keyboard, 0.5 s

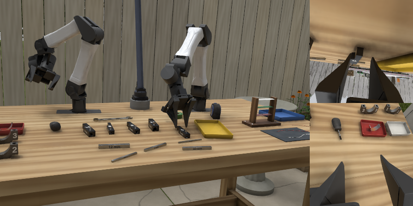R -461 217 1251, -1 63 -78, -86 -40 -31, 75. L 121 337 1156, 23 75 -62, 95 -2 32, 41. Camera 360, 1 21 98, 100 -5 0

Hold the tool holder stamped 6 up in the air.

L> a2 f8 s8 k1 e1 j1
